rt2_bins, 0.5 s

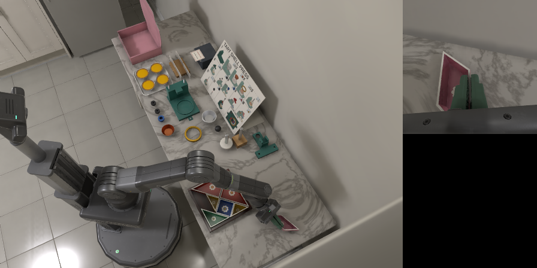R 805 -33 44, 67 -47 -58, -57 -82 1, 4. Base. Camera 524 -374 1549, -9 45 -89, 99 14 -2

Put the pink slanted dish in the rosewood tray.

0 62 137 169 141 131 102 255 128 128 128
